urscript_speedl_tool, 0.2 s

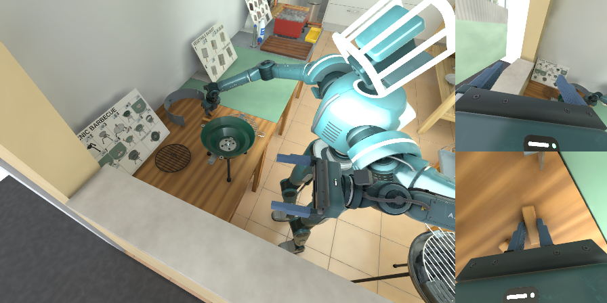R -116 923 1052, -19 96 22, 75 0 66, 25. L 113 410 246, -97 7 23, 23 -1 97, 110. Base. Camera 941, 0 78 62, 100 0 0

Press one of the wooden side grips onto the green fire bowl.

speedl(in_tool([0.000, 0.000, 0.000, 0.00, 0.00, 0.00]), a=5) # right
rq_move(255) # right
speedl(in_tool([0.000, 0.000, 0.000, 0.00, 0.00, 0.00]), a=5) # left
rq_move(0) # left
set_base([0.000, 0.000, 0.00])
